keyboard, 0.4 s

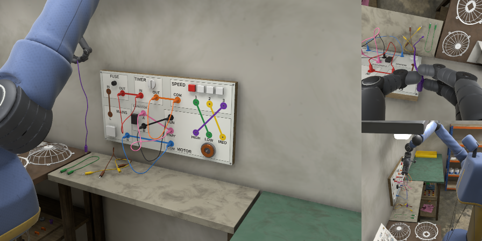R -434 214 1540, 10 98 17, -93 2 38, 0, tips 0 -12 158, 15 2 160, -15 13 161. Base. Camera 1526, 0 29 96, 100 1 0

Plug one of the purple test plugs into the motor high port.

-
